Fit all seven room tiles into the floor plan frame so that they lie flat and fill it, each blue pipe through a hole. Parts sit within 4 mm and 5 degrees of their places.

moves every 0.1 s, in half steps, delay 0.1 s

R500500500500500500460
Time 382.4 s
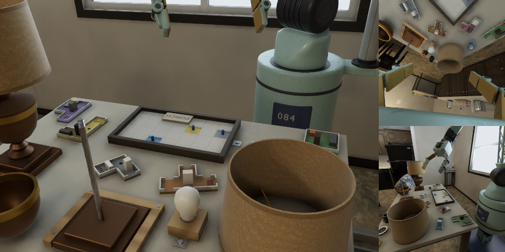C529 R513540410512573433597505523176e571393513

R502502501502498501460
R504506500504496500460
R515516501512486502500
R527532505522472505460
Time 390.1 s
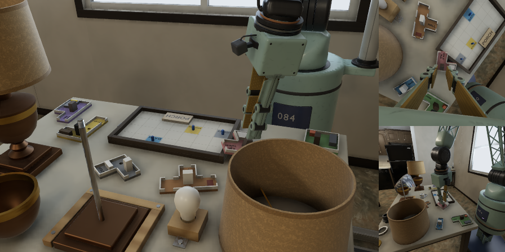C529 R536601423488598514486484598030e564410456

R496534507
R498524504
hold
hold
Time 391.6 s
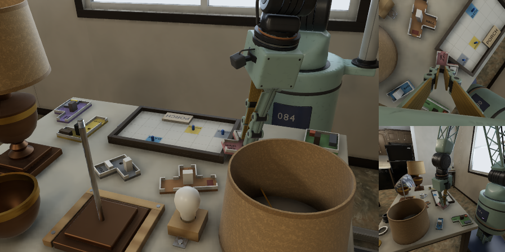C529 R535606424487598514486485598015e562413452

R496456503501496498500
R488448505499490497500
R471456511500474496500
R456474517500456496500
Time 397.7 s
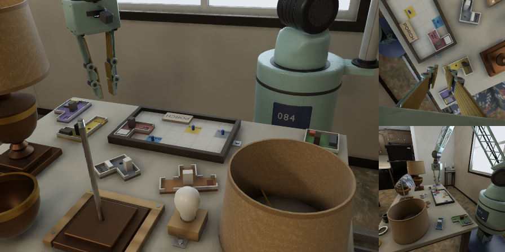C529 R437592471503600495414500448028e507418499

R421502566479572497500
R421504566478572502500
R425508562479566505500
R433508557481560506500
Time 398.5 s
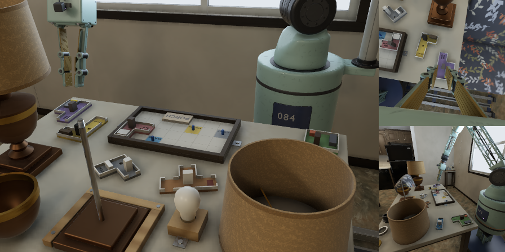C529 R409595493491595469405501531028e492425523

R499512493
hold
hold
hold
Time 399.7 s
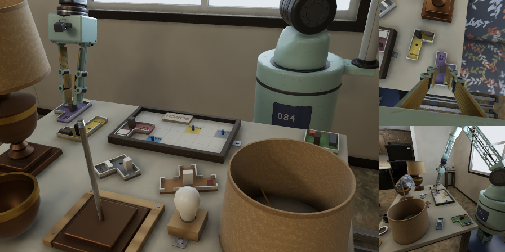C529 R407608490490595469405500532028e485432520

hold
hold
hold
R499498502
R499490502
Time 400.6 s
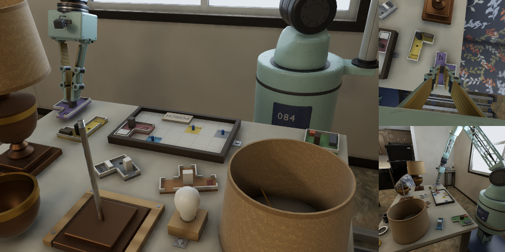C529 R408602489488594469406499533013e491427520

R560446462499526497500
R581454448500536500500
R594452440500542500500
R601458437499544497500
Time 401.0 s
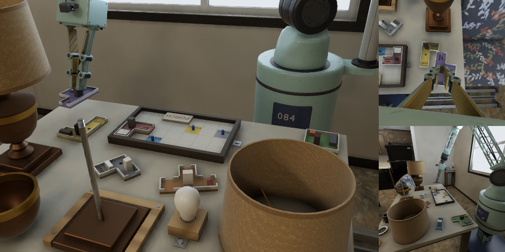C529 R418592483483594472413499549013e503418516

R597466439500542496500
R582476447498536495500
R571480454497530496500
R557488463497526496500
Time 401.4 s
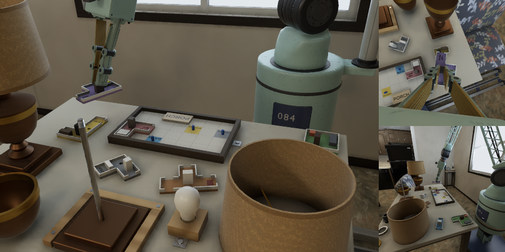C529 R438584471474594479433498574013e524407507

R552490467497522496500
R543494471499518497500
R539494476499516497500
R536496476499516497500
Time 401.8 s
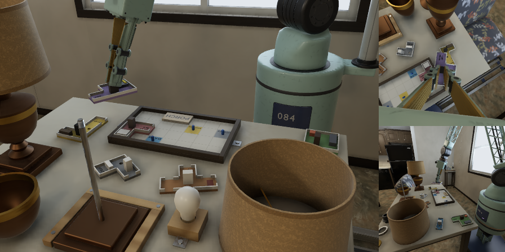C529 R450582463471594483447499585013e535403503

R535498478499516497500
R532496479500516500500
R530498478500514500500
R532500479499514497500
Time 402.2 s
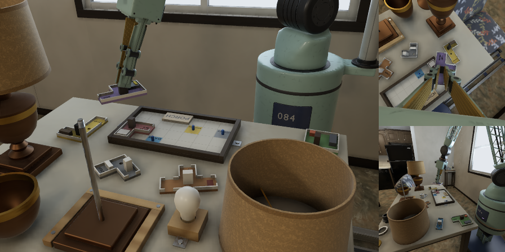C529 R457581460470594486456499590013e539402500

R535502478499516497500
R535502478499516497500
R536502476500516500500
R539504476500516500500
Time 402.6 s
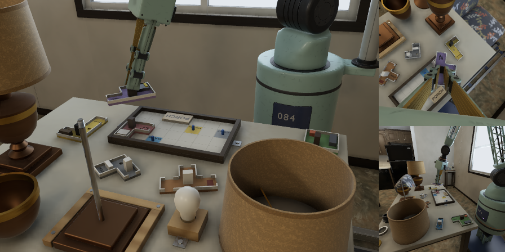C529 R463581455469594489466500594013e543402497

R542506473498518499500
R548508471498522499500
R553512470499524497500
R560516462499526497500
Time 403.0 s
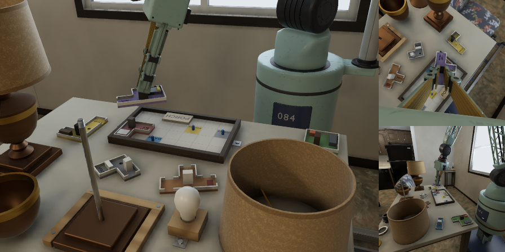C529 R472582450468594493479500598013e548401493

R569520458499530497500
R579526452499534497500
R584530450499536497500
R585534449497538496500
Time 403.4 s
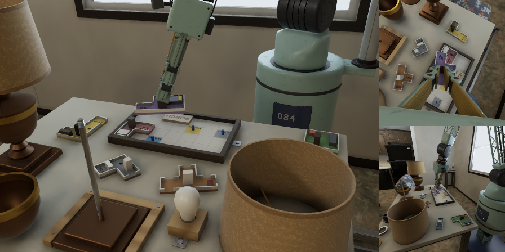C529 R488586440466594502504499600013e554403480

R585540449497538496500
R577542455498534495500
R555544466498524495500
R533542482498514495500
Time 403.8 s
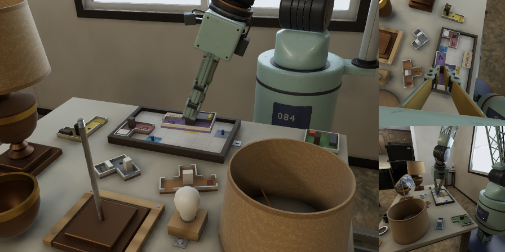C529 R503592431467594510527500596013e557407467

R513536493497506496500
R504526500
R501514503
hold
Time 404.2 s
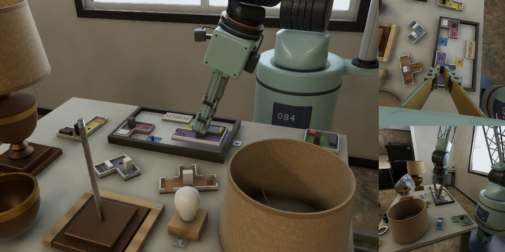C529 R507600429469594511533500594013e555411459

hold
hold
R500506500
R500514500
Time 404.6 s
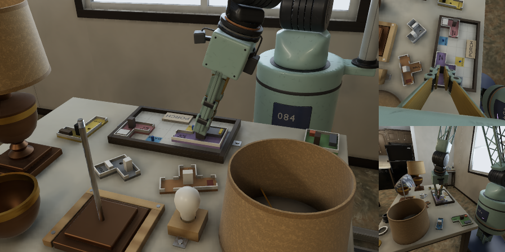C529 R507600429469595511533500594013e554411459

R498516499
R499512497
R502510496500502500500
R503512495
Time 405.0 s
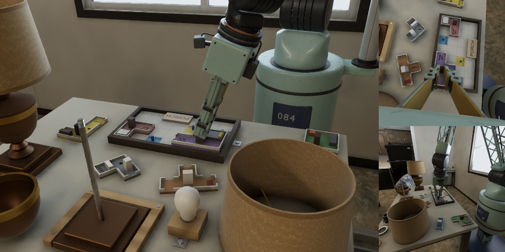C529 R507603429469595511533500594013e553413456

R502512496
R501510498
hold
hold
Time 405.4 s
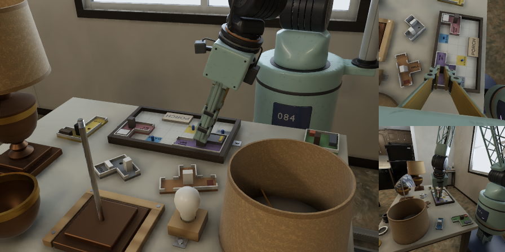C529 R507606428469594512534500594013e552414453

R500502500500500500515
hold
hold
hold
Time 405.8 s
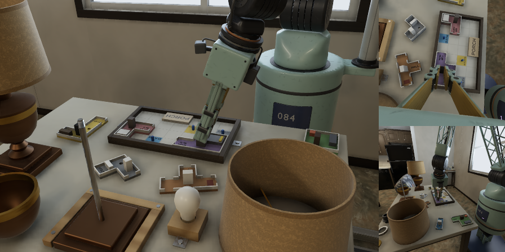C529 R507606428469594511534500594016e552414453

hold
hold
R500498500
R500490500
R501478498
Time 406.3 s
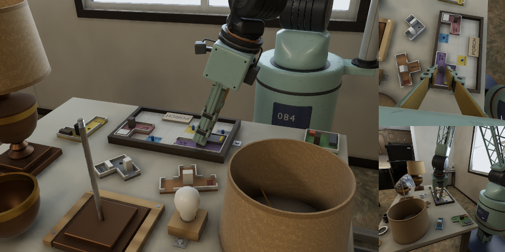C529 R507606428469594511534500594029e552414454

R506460497500496500500
R516450491500490500500
R543456480500476500500
R569472465501462498500
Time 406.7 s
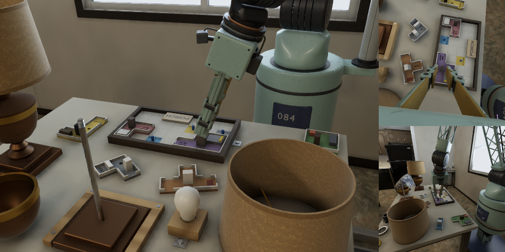C529 R509598427469594510531500595029e557410460

R598482451501448498500
R610486444501440498500
R619492442499436497500
R620498440500434496500
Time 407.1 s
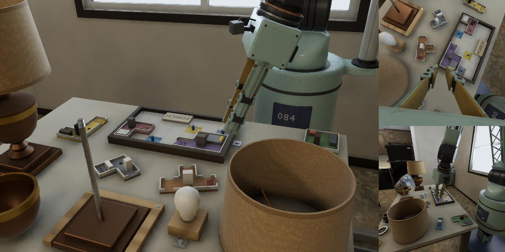C529 R527593419466594500497499600029e571405464

R621502441498434495500
R621506441499434493500
R615512444499438493500
R601516448499444493500
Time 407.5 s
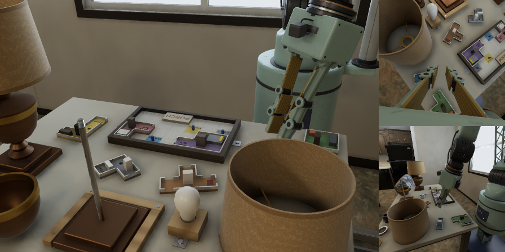C529 R552593407469594486453498588029e584404464

R573520462499458493500
R543522476499474493500
R515524485498488495500
R500522491
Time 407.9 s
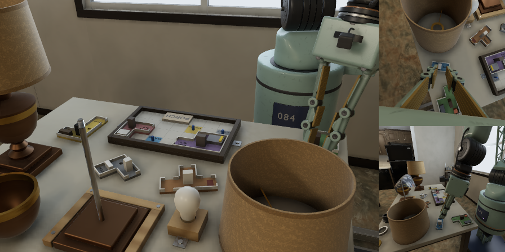C529 R568596399476595478429498570029e590406460

R498514495
hold
hold
hold
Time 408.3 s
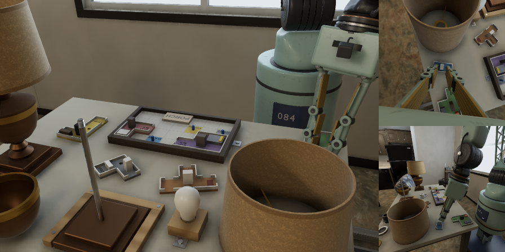C529 R568599398478595477427499569029e589408456

R496512498
R492528493
R490540490
R491538491498500499500
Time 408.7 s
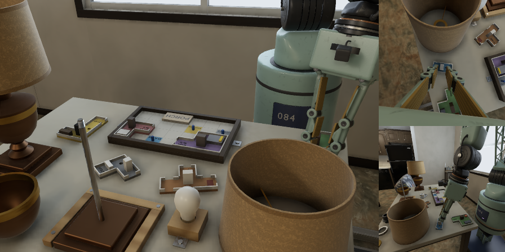C529 R567602397478595477427500569029e588409452

R494530494
R496520495498498499472
R497510496
R498504499500500500500
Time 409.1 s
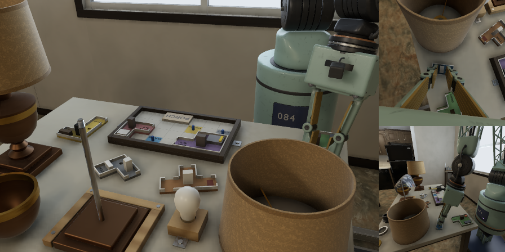C529 R566609396479595477427501568029e586414444

hold
hold
hold
R500498500
R500488500
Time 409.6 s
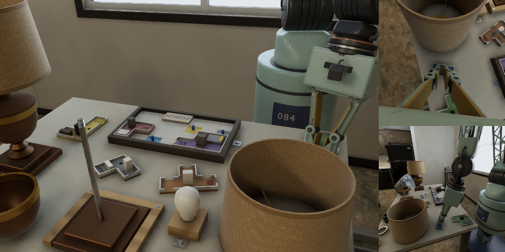C529 R566609396479595477427501568013e586414444

R500478500
R497464501
R495454502
R489448508500498500500
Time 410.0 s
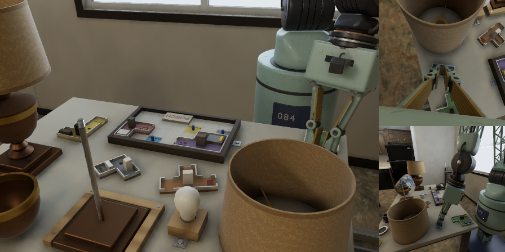C529 R565605396479595477427501568013e586411449

R475448512500496500500
R460450519502496501500
R454452522500494500500
R451456523500494500500
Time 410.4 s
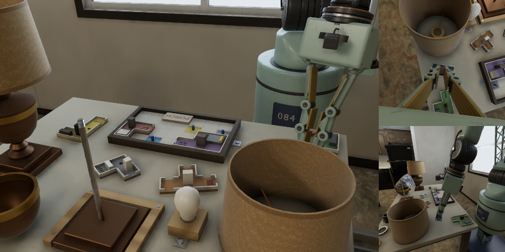C529 R561594398480595476426501567013e584405463

R451458523501494503500
R453462524503494504500
R453462524501494503500
R450464525501496503500
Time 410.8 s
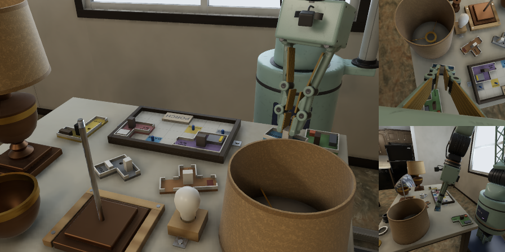C529 R550586403481595475422501563013e579400476

R450466525501496503500
R448470524502494501500
R444468527502494501500
R439470528502492501500
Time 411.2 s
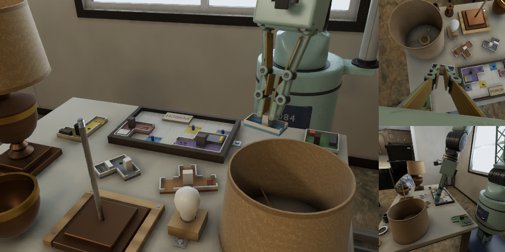C529 R540579408482595474420501560013e576397486

R437474532501492503500
R437480532503492504500
R433484534503492504500
R430488537501492503500
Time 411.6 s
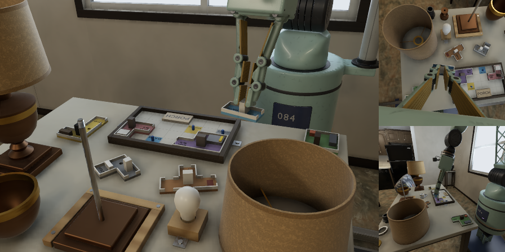C529 R528574414484595473417502555013e573396494

R426496539501492503500
R423502540503492504500
R419512540503492504500
R416520545503492504500
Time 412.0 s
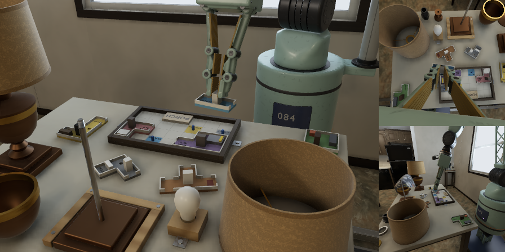C529 R513572420486595471413502549013e568396497

R415528547503492504500
R415536547503492504500
R415546547503490504500
R415556547503490504500
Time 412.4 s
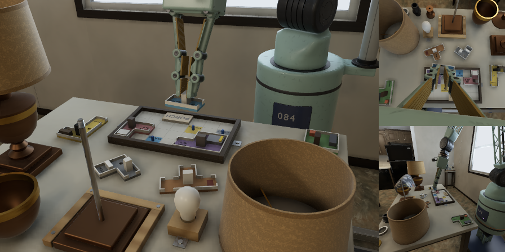C529 R496577429488595470410502543013e556398496

R416562545504490505500
R420566543504492505500
R429568538503492504500
R448562528503494504500
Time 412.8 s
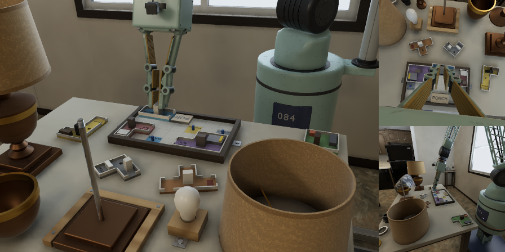C529 R478588437490595470407502536013e536405493

R468552517
R489540508
R498532504
R502518501
